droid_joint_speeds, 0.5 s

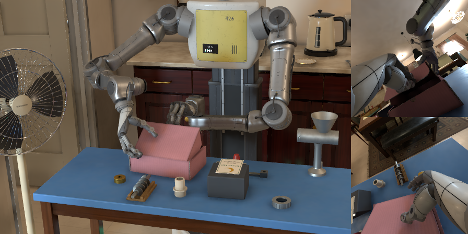R joints 42 47 -48 106 54 -60 109, 681 -123 108, -4 79 -61, 77 -37 -53, 75, tips 11 5 133, 25 96 136, 7 97 135, -11 99 131. L joints 34 12 -86 97 -63 -92 95, 521 -91 116, 86 -3 -51, -51 1 -86, 0, tips 17 -44 134, 25 -52 135, 7 -54 135, -11 -51 131. Torso joints 723. Base. Camera 2389 619 854, -89 -33 -33, -33 94 -4

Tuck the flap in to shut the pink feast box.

[0.00, 0.00, 0.00, 0.00, 0.00, 0.00, 0.00, 0.27, 0.000, 0.000, 0.000, 0.000, 0.000, 0.000, 0.000, 0.000, 0.000, -0.001, -0.004, -0.001, -0.01, 0.00, 0.01, 0.00, 0.02, 0.01, 0.00, 1.00, 0.002, -0.010, -0.005, -0.001, 0.000, -0.001, 0.000, 0.002, -0.002, 0.000, -0.010, 0.000, 0.000, 0.000, 0.000, 0.000]
